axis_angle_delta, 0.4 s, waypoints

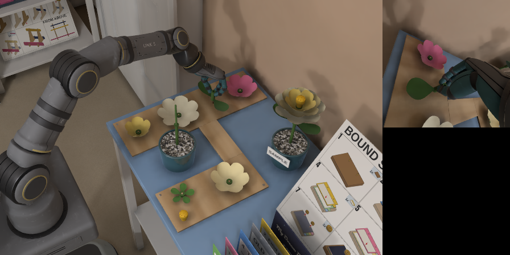R 634 105 842, 1 0 -100, 81 -58 1, 3, tips 13 31 104, 18 46 104, 3 48 105. Camera 97 -735 1859, 31 56 -77, 87 -49 -1

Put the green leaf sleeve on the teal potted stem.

position: -5.1 -3.4 8.8; rotation: -0.30 0.29 0.91 0.7; gripper: 0.0; thumb: 0.0 0.8 -0.3; index: -0.1 -0.5 -0.2; middle: 0.0 -0.3 -0.2
